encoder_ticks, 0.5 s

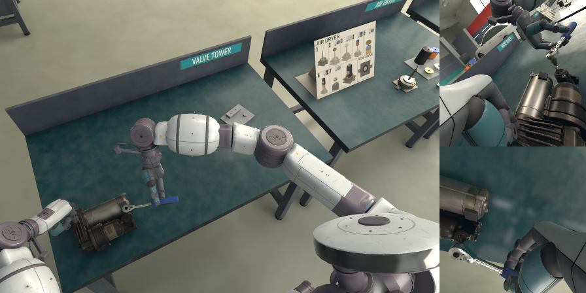R joints 126 -5 -88 49 -59 106 -96, 697 263 129, -89 32 -32, 25 -26 -93, 13, tips 21 41 153, 34 71 154, 9 76 154. L joints 111 69 -69 69 125 -68 -64, 812 538 97, 12 -16 -98, -55 81 -20, 0, tips 30 -55 100, 25 -63 154, 8 -54 93. Torso joints 276. Base. Camera 209 401 1134, 45 -37 -81, -58 -81 5
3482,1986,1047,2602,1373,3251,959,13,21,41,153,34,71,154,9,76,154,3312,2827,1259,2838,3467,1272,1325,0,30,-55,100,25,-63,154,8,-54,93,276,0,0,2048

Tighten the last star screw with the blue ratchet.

3467,2102,1061,2862,1384,3035,1326,0,36,87,128,31,58,150,7,47,137,3303,2820,1251,2828,3460,1275,1316,0,30,-54,100,24,-68,155,8,-54,93,275,0,0,2048
